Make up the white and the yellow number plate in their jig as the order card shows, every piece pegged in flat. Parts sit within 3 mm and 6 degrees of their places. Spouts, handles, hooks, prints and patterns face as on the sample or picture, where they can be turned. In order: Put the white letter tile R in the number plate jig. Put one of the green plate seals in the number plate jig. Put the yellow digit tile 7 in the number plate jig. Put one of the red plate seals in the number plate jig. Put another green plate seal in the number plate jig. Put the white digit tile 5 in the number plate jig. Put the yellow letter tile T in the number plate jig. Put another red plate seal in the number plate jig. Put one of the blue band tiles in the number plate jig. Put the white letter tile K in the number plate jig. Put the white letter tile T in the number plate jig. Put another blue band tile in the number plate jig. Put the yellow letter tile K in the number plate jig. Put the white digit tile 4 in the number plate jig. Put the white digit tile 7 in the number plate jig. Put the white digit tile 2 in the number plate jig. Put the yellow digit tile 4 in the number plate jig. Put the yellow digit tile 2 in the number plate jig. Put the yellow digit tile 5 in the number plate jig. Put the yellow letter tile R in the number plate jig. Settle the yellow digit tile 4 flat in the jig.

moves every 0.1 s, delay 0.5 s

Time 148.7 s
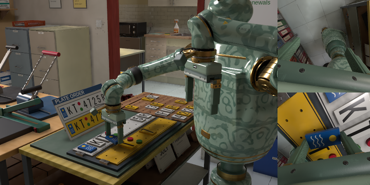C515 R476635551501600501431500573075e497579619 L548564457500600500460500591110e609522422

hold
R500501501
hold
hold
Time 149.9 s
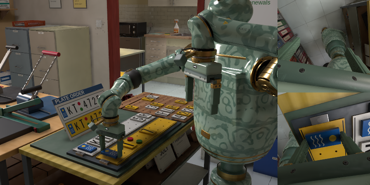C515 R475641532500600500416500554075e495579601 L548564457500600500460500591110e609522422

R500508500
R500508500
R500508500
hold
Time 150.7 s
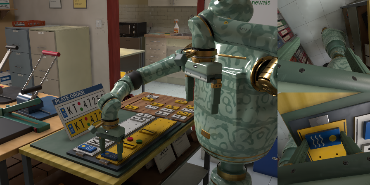C515 R475643532500600500416500554075e496580601 L548564457500600500460500591110e609522422

R500500500
hold
hold
R500498500
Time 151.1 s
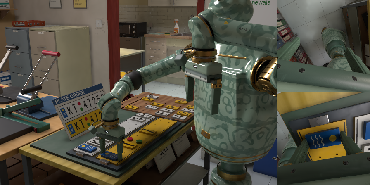C515 R475643532500600500416500554075e496580601 L548564457500600500460500591110e609522422

R501495500
R501490501
R501487503500501500500
R501486511500505500500
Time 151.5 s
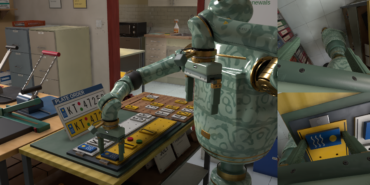C515 R475644532500600500416500554088e496580601 L548564457500600500460500591110e609522422

R502486521500509500503
R504489536500516500500
R506493550500522499500
R507497559500526499500
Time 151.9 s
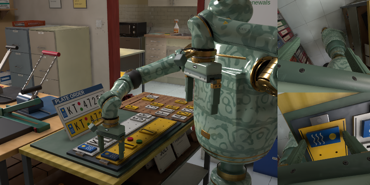C515 R475641532500600500416500554088e495579601 L548564457500600500460500591110e609522422

R508500562500528499500
R509501563500529499500
R509501563501529499500
R509501563501529499500
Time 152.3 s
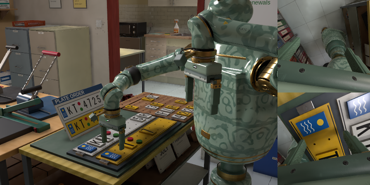C515 R477635544500600500428500569091e495577611 L548564457500600500460500591110e609522422

R510500563500529499500
R511500562500528499500
R511501562501528500500
R512501562501528500500
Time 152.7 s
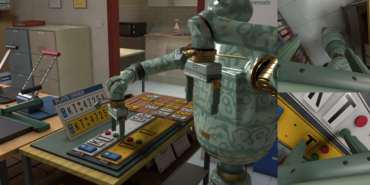C515 R480635571500600499462501593091e502577637 L548564457500600500460500591110e609522422

R512500562500529499500
R512500562500529499500
R513500562500528499500
R513500561500528500500
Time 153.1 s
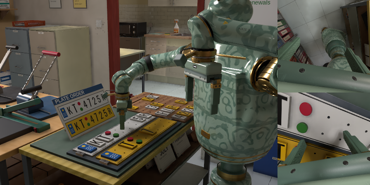C515 R484635599500600499505501600091e516571660 L548564457500600500460500591110e609522422

R513500561500529500500
R514500561500529499500
R515500562500528499500
R515500562501528500500e524483503
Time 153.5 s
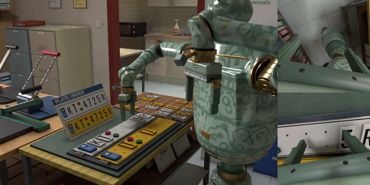C515 R489635626500600500547500588091e532554674 L548564457500600500460500591110e609522422

R516500561501528500500e523490503
R516500560500528500500
R516500561500528500500
R517500561500528499500
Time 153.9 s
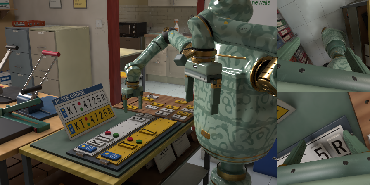C515 R496635653500600499580500560091e545537678 L548564457500600500460500591110e609522422

R518500561500528499500
R518501560501528500500
R518502559501528500500
R517504556500526499500e498519504
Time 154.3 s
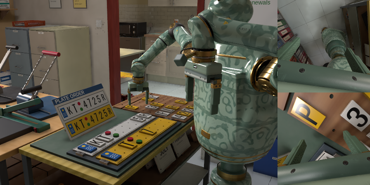C515 R503635680500600499598501521091e555531679 L548564457500600500460500591110e609522422

R516507550500523499500
R511509536501517500500
R507509523501511500500
R504507510
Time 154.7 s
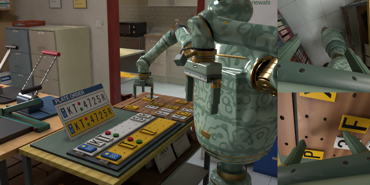C515 R511635707500600500597500478091e559533680 L548564457500600500460500591110e609522422

R502505503
R500503500501500500500
hold
hold
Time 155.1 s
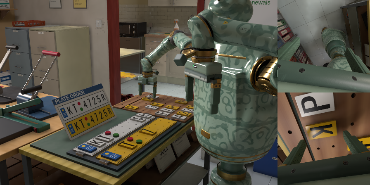C515 R517638726500600500586500449091e557541682 L548564458500600500460500591110e609522422

hold
R500503500
R500506500500499500500
R500508499
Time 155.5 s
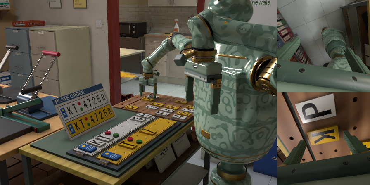C515 R517640727500600500584500447091e555544682 L548564457500600500460500591110e609522422

R500508500
R500507500
R500505500500500500460
R500502500500500500460
R500500500500500500460
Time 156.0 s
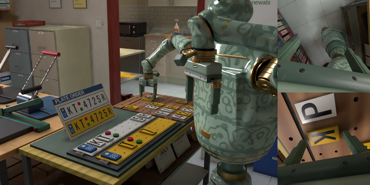C515 R517642727500600500585500447091e554544682 L548564457500600500460500591110e609522422

R500500500500500500490
R500499500500500500490
R500497500500500500490
R501494500
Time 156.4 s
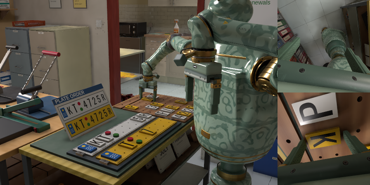C515 R517645727500600500585500447083e553546682 L548564457500600500460500591110e609522422

R501489499
R500485497500499500500
R497484490500495500500
R494485480500490500500
R490488465500483500500
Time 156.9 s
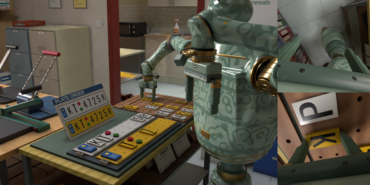C515 R517644727500600500585500447075e553546682 L548564457500600500460500591110e609522422

R486491452499476500500e510482498
R483495444499472500500
R482498440500470500500
R483500439500470500500
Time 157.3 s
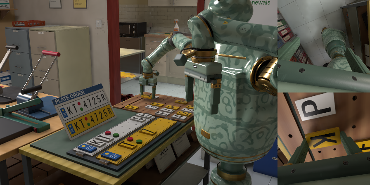C515 R517639725500600500587500450075e556541682 L548564457500600500460500591110e609522422

R483500439499470501500
R483499439499469500500e490500498
R483499438499469500500e487506499
R484500439500470500500
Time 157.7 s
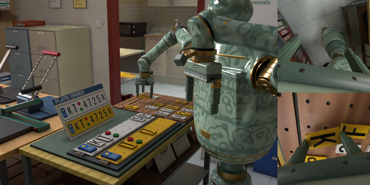C515 R512635710500600500597500476075e559533681 L548564457500600500460500591110e609522422

R485500439500470500500
R485499438499470500500
R485499438499470500500
R486500439499470501500
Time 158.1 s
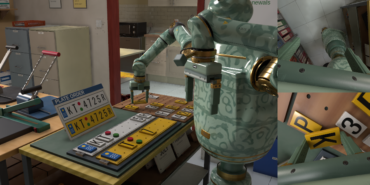C515 R503635680500600501596500528075e555530679 L548564457500600500460500591110e609522422

R487499439500469501500
R489499439500469500500
R489499438500470500500
R489499438499470500500
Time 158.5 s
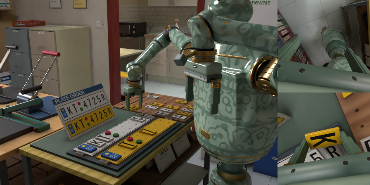C515 R496635652500600500573499568075e546536678 L548564457500600500460500591110e609522422

R490499438499470501500e465545468
R492500437500469501500e463536461
R493499437500469501500
R495499437500470500500
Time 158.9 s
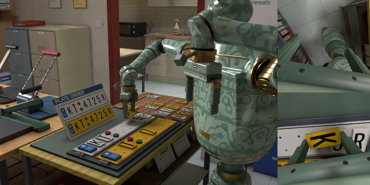C515 R490635625500600501534499594075e533552675 L548564457500600500460500591110e609522422

R496500438500470500500
R497500437499469501500
R499500438499470501500
R500502442500472500500
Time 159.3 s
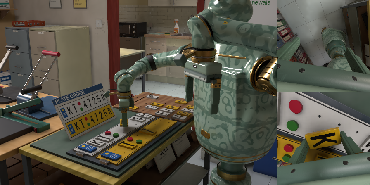C515 R485635598500600500488500599075e518572661 L548564457500600500460500591110e609522422

R501506448500475500500
R501508461499481500500
R501508476498488501500
R501507490
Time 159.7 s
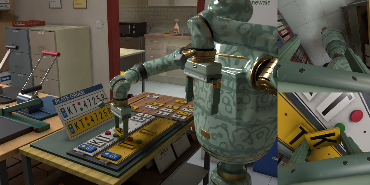C515 R483635573500600501450500587075e504579639 L548564457500600500460500591110e609522422

R501505498499499500500
hold
hold
R500500500
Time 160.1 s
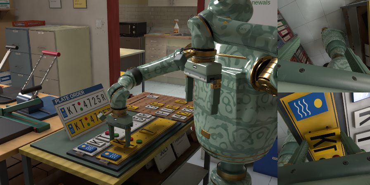C515 R483638547500600501418500558075e497580618 L548564457500600500460500591110e609522422

hold
hold
R500501500
R500502500500501500500
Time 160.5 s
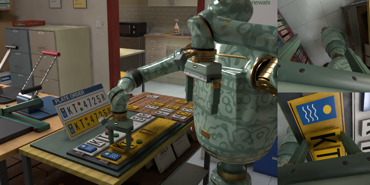C515 R483640545500600500415500553075e497582615 L548564457500600500460500591110e609522422

R500503500
R500503500
R500504500
R500505500
R500506500
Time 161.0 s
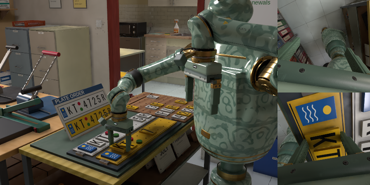C515 R483641545500600500416500554075e497582615 L548564457500600500460500591110e609522422

R500509500
R500512500e499501498
R500514500e499500498
hold
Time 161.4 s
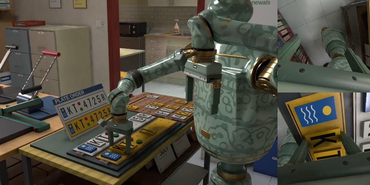C515 R483642545500600500416500554075e497583615 L548564457500600500460500591110e609522422

hold
R500511500
hold
R500510500
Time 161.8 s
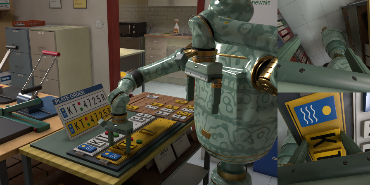C515 R483642545500600499416500555076e497582615 L548564458500600500460500592110e609522422

R500506500
R500501500
R500498500
R500496499
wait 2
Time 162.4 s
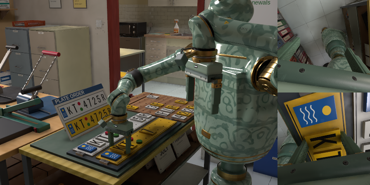C515 R483643545500600499416500555075e497581615 L548564458500600500460500591110e609522422

hold
hold
hold
R500499501505500499500
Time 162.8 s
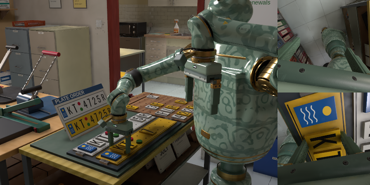C515 R483642544500600500416500554075e497581615 L548564457500600500460500591110e609522422

R500499501508499498500
R500500500506499499500
R501502500
R501504501
R500504501500500500510
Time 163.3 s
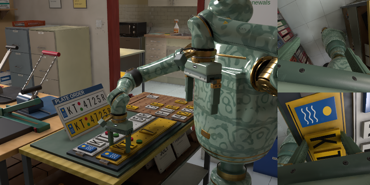C515 R483642544500600501416500554075e497581615 L548564457500600500460500591110e609522422

hold
R500502500
hold
hold
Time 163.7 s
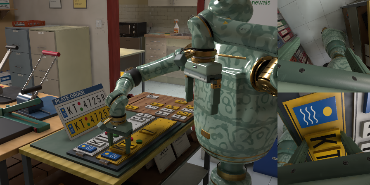C515 R483642544502600508416497553075e495579610 L548564457500600500460500591110e609522422

R501499500500500500500
R501498500500500500460
R500497500500500500460
R500498501500500500460
R500499500500500500490
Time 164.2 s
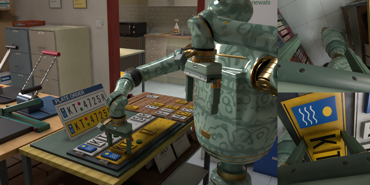C515 R483643545502600508415497553085e496579610 L548564457500600500460500591110e609522422

R500500500500500500490
R500500500500500500490
hold
hold
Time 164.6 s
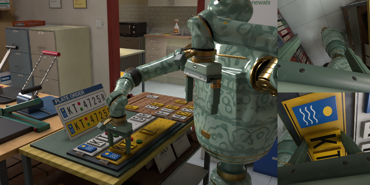C515 R483643545502600508415498553075e495579611 L548564457500600500460500591110e609522422

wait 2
R501499500
R502499500
hold
R501501501
R500502501
R500502500
R500502500
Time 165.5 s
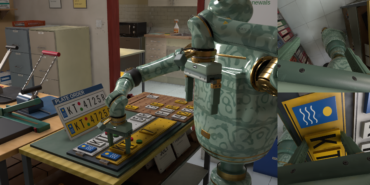C515 R483642544502600508415498553075e495579610 L548564457500600500460500591110e609522422

hold
hold
hold
R501501500500500500513
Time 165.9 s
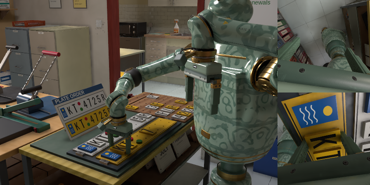C515 R483643545502600508415498553075e496579611 L548564457500600500460500591110e609522422

hold
R501501500
hold
hold
R501499500499500501500
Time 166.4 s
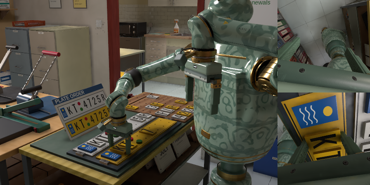C515 R483643545502600508415498553076e496579610 L548564457500600500460500591110e609522422

R501497500498500501500
R500492500496500501500
R500489500495500501500
R500492500496500501500
R500495500498500501500
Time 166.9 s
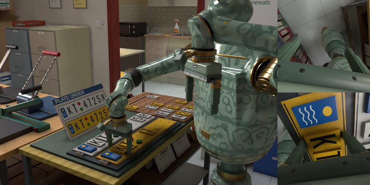C515 R483643545502600507415498553088e496579611 L548564457500600500460500591110e609522422

hold
hold
R500499500499500500460
R500499500499500500460
